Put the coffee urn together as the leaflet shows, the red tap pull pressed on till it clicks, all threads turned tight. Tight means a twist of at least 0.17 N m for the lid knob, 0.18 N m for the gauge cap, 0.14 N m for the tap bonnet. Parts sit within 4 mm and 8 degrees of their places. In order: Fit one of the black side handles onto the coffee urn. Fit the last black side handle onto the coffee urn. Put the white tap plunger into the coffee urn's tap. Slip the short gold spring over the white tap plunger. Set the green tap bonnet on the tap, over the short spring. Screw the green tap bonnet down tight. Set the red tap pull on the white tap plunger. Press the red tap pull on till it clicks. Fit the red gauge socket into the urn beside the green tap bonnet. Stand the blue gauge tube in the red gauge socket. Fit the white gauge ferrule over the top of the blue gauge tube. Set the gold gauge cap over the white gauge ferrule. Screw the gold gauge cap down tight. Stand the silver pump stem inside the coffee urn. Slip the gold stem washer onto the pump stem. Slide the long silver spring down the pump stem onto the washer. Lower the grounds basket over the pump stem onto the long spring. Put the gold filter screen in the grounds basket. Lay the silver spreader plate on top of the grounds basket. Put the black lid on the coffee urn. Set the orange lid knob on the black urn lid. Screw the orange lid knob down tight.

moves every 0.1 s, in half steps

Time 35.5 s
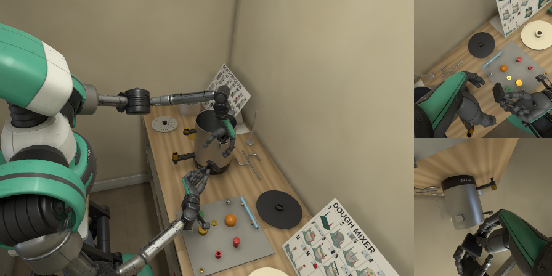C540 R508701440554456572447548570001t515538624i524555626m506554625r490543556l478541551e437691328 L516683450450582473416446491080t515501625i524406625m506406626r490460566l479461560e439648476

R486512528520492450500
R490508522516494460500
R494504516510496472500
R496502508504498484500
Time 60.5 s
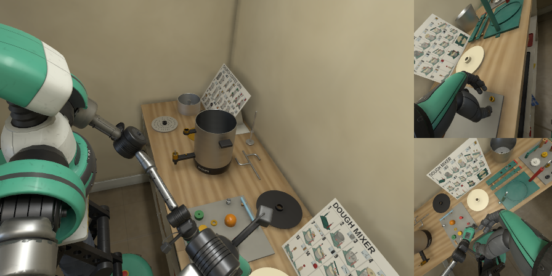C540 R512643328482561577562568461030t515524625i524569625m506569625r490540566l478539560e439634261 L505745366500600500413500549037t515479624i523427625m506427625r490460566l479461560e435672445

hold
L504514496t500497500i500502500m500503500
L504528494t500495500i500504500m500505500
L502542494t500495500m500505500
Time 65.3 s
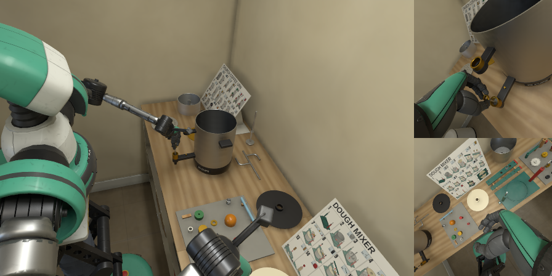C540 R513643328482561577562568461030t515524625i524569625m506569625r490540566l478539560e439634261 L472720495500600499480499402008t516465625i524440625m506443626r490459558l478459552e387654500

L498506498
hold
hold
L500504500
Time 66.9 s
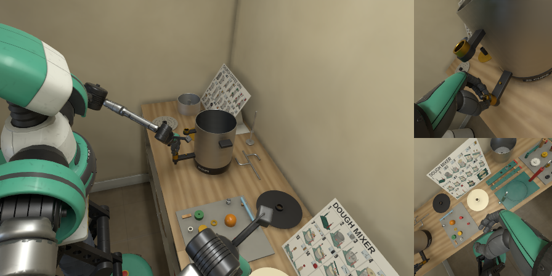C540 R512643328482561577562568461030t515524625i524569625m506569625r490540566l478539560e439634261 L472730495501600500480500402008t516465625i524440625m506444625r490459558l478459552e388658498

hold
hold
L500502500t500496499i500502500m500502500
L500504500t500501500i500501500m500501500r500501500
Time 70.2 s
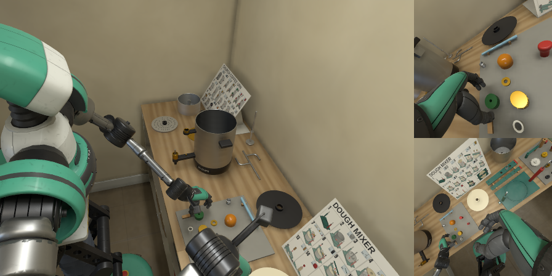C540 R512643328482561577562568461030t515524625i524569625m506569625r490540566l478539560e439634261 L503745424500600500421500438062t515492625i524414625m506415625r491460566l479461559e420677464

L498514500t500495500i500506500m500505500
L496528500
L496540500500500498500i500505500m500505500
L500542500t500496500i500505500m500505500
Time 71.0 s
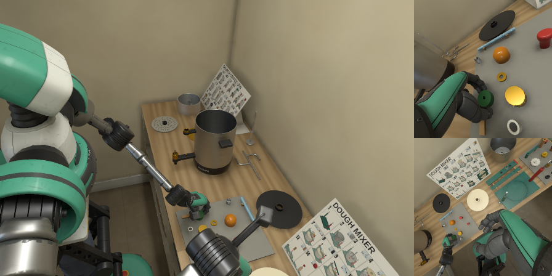C540 R513643328482561577562568461030t515524625i524569625m506569625r490540566l478539560e439635261 L503754424501600500421501438041t515483625i524426625m506426625r491460566l479461559e419679461

L500500500t500496500i500504500m500505500
Lt500495500i500504500m500505500
Lt499500500i500504500m500502500
Lt500497499i500501500
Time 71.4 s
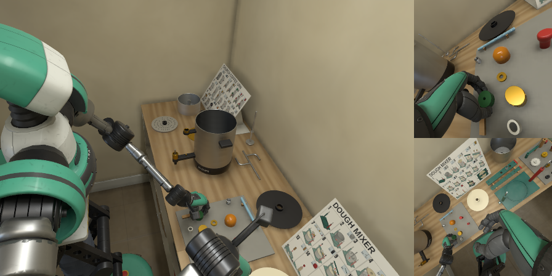C540 R512643328482561577562568461030t515524625i524569625m506569625r490540566l478539560e439635261 L503754424501600500421501438035t515481625i524430625m506430625r491460566l479461559e419679461

Lt501489498i499503499m500504499r500500498l500500499
Lt502482497i499505499m500506498r500500497l501500497
Lt502481496i499507498m500508497
Li499509498m500510497r500500497l501499497
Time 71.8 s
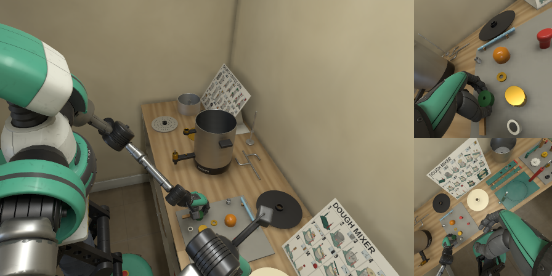C540 R512643328482561577562568461030t515524625i524569625m506569625r490540566l478539560e439635261 L503754424501600500421501438033t515478624i524430625m506430625r491460563l479461557e419679461

Lt501483496r499500497
L500488500l500500498e504494508
L500470500r500500497l500500498e504490516
L496446508500498500500
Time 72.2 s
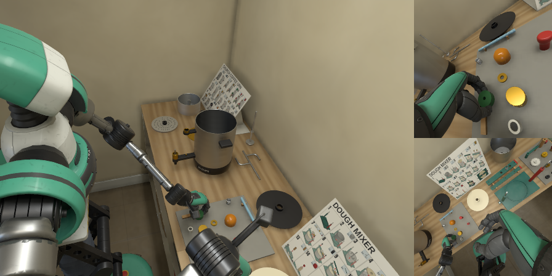C540 R513643328482561577562568461030t515524625i524569625m506569625r490540566l478539560e439635261 L503751424501600500421501438032t515478624i524431625m507431625r490460560l479461554e420678463

L484428522498492500500r500499497l500499498
L468424546498486500500
L450438570500478500500
L435452590500474500500r500499499l500499499e448480568
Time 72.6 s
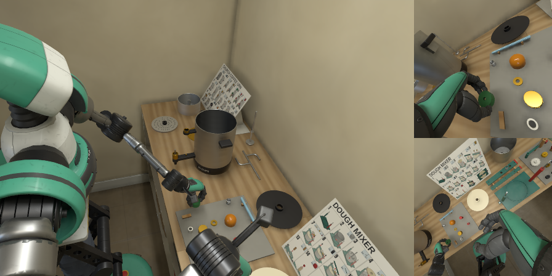C540 R513643328482561577562568461030t515524625i524569625m506569625r490540566l478539560e439635261 L497738432501600499427501431032t515478624i524431625m507431625r490459557l479460552e414676472

L431460598500472500500e440474570
L431464600500474500500e436468568
L431466600500476500500r499499499l500499499e434464564
L433466602500476500500
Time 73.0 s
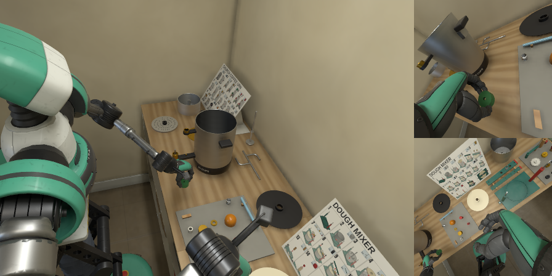C540 R513642328482561577562568461030t515524625i524569625m506569625r490540566l478539560e439634261 L486731449502600499439501421032t515478624i524431625m507431625r490458557l478459551e402670486

L435466602498476500500
R500498500 L437466602500476502500
L441464604500476502500
L449460604500474500500
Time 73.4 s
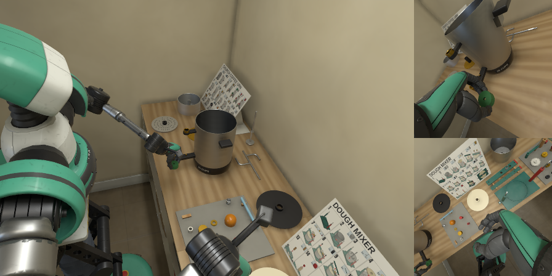C540 R512643328482561577562568461030t515524625i524569625m506569625r490540566l478539560e439634261 L473724470502600499453500412032t515478624i524431625m507431625r490458556l478458551e388659497

L461454606500472500500e458430538
L487458598502470502500e486452524
L521470584502468504500
L536496556502474504500
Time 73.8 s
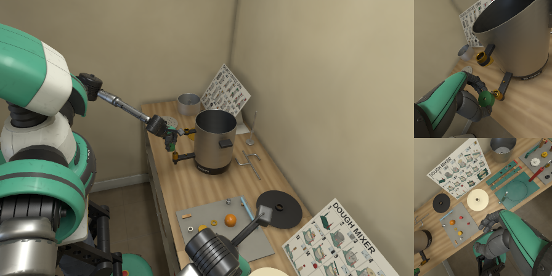C540 R512642328482561577562568461030t515524625i524569625m506569625r490540566l478539560e439634261 L469716492502600500474500404032t515478624i524431625m507431625r490458556l478458551e384650502

L526524528
L510534508502496500500
L500522500
hold
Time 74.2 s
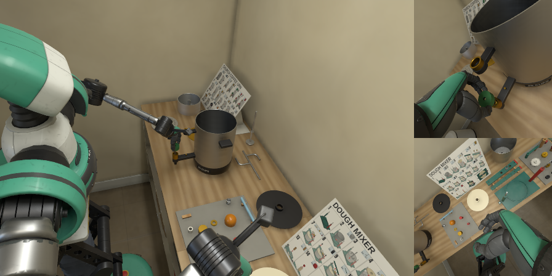C540 R513643328482561577562568461030t515524625i524569625m506569625r490540566l478539560e440634261 L472720496501600501480501402032t515478624i524431625m507431625r490458556l478458551e387654500

hold
L500500500
hold
L502502500498500502500
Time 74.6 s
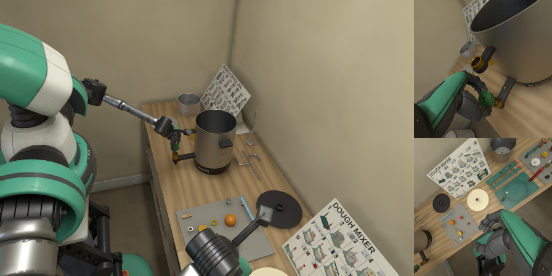C540 R512642328482561577562568461030t515524625i524569625m506569625r490540566l478539560e439634261 L472720496501600501480501402032t515478624i524431625m507431625r490458556l478458551e387654500

L502502500
L502504500
L502506500
L500510500
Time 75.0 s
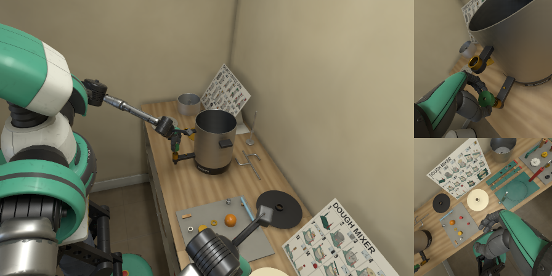C540 R513643328482561577562568461030t515524625i524569625m506569625r490540566l478539560e440634261 L472721496500600500480500402032t515478624i524431625m507431625r490458556l478458551e388655500

L500514500
L500524500
L500532502
L500536500
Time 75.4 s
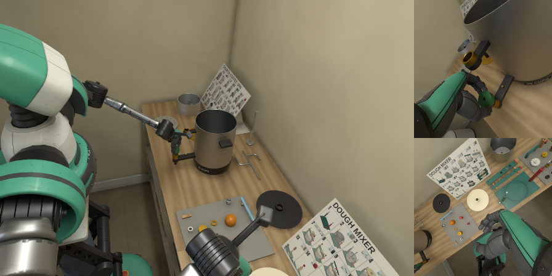C540 R513643328482561577562568461030t515524625i524569625m506569625r490540566l478539560e439634261 L472726496500600500480500402032t515478624i524431625m507431625r490458556l478458551e388656499

L500532500
L500520500
hold
hold
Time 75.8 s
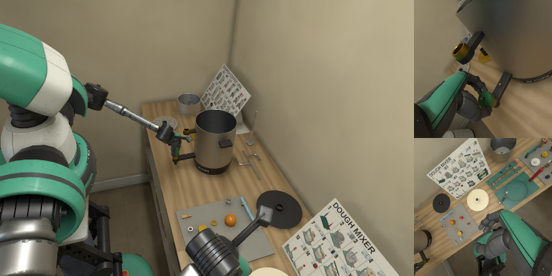C540 R512642328482561577562568461030t515524625i524569625m506569625r490540566l478539560e440634261 L472730496500600500480500402032t515478624i524432625m507431625r490458556l478458551e389658498

hold
L500502500500526500500
L500502500500556500500
L500502500498586500500
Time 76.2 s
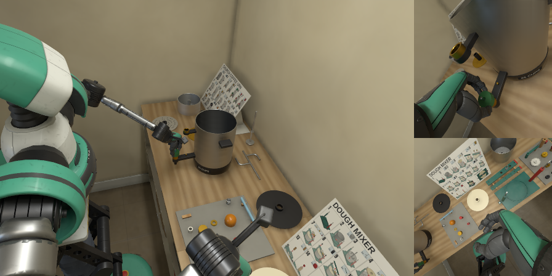C540 R513643328482561577562568461030t515524625i524569625m506569625r490540566l478539560e440634261 L472730496500600500457500410032t515478624i524432625m506431625r490458556l478458551e386655499

L502502500498604502500
L500502498498614502500
L500504498498612500500
L498504498498598500500
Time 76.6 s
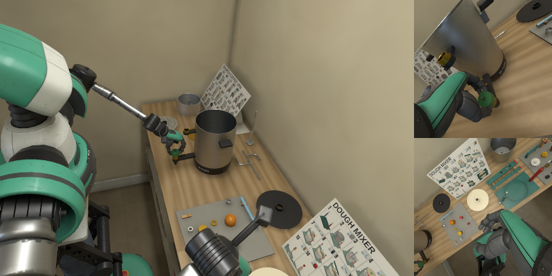C540 R512642328482561577562568461030t515524625i524569625m506569625r490540566l478539560e439634261 L473730496499600500407499463032t515479624i524432625m506432625r490458556l478458551e377642505

L498504498498582500500e498462510
L498504498498570500500
L498502498498562500500
L498504498498558500500
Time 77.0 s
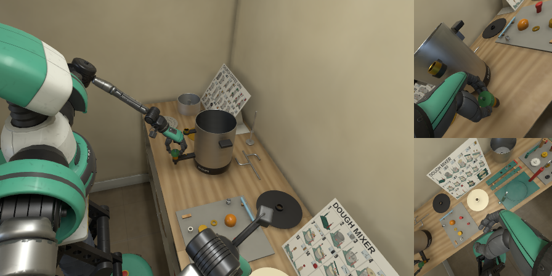C540 R513643328482561577562568461030t515524625i524569625m506569625r490540566l478539560e439634261 L473730495500600500400500509032t515479624i524432625m506431625r490458556l478458551e378636506

L498504498500556500500
L498502498500554500500
L498502498498556500500
L498502498498560500500
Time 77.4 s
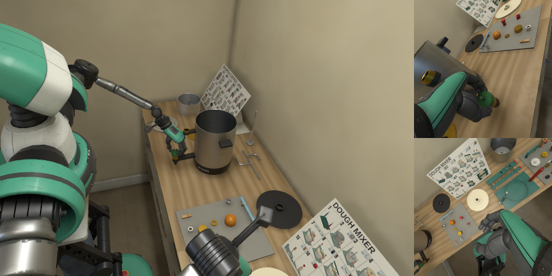C540 R512643328482561577562568461030t515524625i524569625m506569625r490540566l478539560e439634261 L473730495500600501408500540032t515479624i524432625m506432625r490458556l478458551e380638506

L498502496498550500500
L498502496498528500500
hold
hold
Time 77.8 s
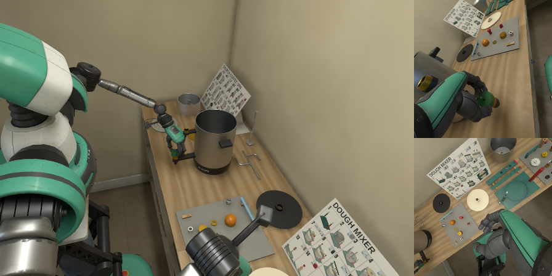C540 R513643328482561577562568461030t515524625i524569625m506569625r490540566l478539560e439634261 L473730495501600500419500559032t515479624i523432625m506432625r490458556l478458551e382640505

L500502498500502502500
hold
hold
L498502498500496500500t500486497i500505499m499507497r500499500
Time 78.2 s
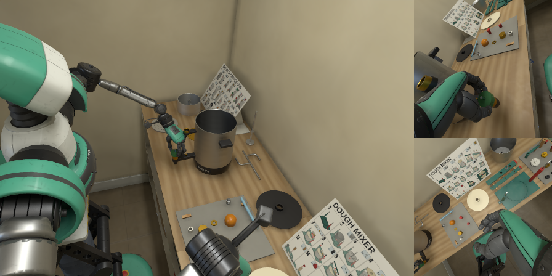C540 R512642328482561577562568461030t515524625i524569625m506569625r490540566l478539560e439634261 L473730495500600500420500560032t515479624i523432625m506432625r490458556l478458551e383640505

L498502498500490500500t500495499i500502499m500502499r500499500
L500502498500470500500t500501500i500499500m500499500r500501500
L500504500500452502500t501501500i500499500r500501500
L500504502500444500500t501501500i500498500m500498500
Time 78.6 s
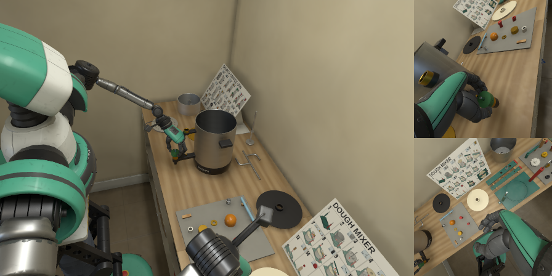C540 R513643328482561577562568461030t515524625i524569625m506569625r490540566l478539560e439634261 L473730495499600500408499539036t515481624i524430625m506429625r490458556l478458551e381638506

L500502504500446500500t501502500i500497500m500498500
L500500502500448500500t501504500i499495500m500494500r500500501l500501501
L502498502500448500500t500503500i499494500r500502503l501503503
L500500500502444500500t500501500i500496500r500501506l500501504
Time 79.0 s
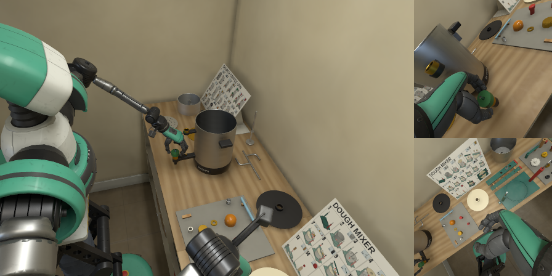C540 R513643328482561577562568461030t515524625i524569625m506569625r490540566l478539560e439634261 L473730496499600499400499505045t515484624i523424625m506424625r490459558l478460553e378636506

L500500502502438498500t500499500m500499500l501502504
L502498502502434498500r500500503l501501505
L502498504502422498500r500500502
L502498502502404498500r500500502
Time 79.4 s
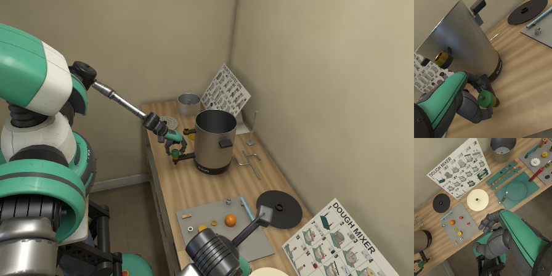C540 R512642328482561577562568461030t515524625i524569625m506569625r490540566l478539560e439634261 L472731496500600500410500457045t516483624i524423625m506423625r490459563l479461558e378640505

L500500502502390498500r500500502l500500502
L500498500502386498500r500500502
L500500500500384500500r500500502e560572470
L500500498500384500500
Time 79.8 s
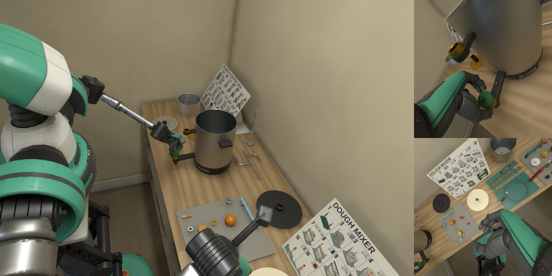C540 R512643328482561577562568461030t515524625i524569625m506569625r490540566l478539560e439634261 L473730496501600499466500406045t515483624i524423625m506423625r490460566l478461560e385652501

L498500498500392502500
L498500496502408502500
L498500498500434502500
L498500498500466502500
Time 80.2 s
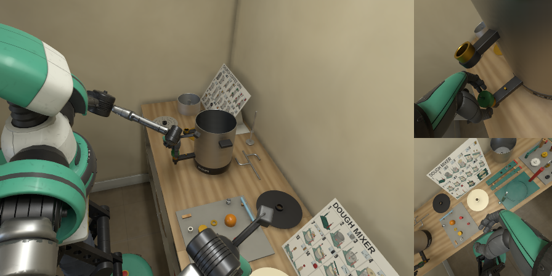C540 R513643328482561577562568461030t515524625i524569625m506569625r490540566l478539560e439634261 L472730496501600500522500403045t516483624i524423625m506423625r490459566l478461560e396663493

L498500500500488502500
hold
hold
L500500500500504500500t499498500i500501500m500502500
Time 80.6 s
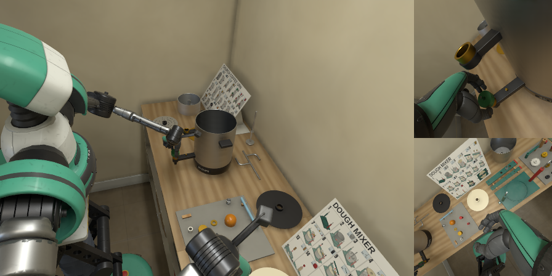C540 R512642328482561577562568461030t515524625i524569625m506569625r490540566l478539560e439634261 L472731496500600500524500403045t515483624i524423625m506423625r490459566l478461560e397664492

L502500500500508500500t499495500i500504500m500505500
L500500500500508500500t500495500m500505500
Lt500495500i500504500m500505500
L498500500500504500500t500501500i500504501m500505500
